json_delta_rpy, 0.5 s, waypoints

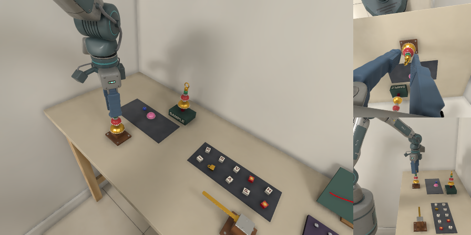R 496 178 127, 1 1 -100, 54 84 1, 27. Camera 192 -191 503, 67 32 -66, 51 -86 10

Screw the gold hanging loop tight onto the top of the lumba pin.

{"arm": {"position": {"x": -10.5, "y": -1.5, "z": 0.1}, "rotation": {"roll": -0.2, "pitch": -0.1, "yaw": 61.6}}}
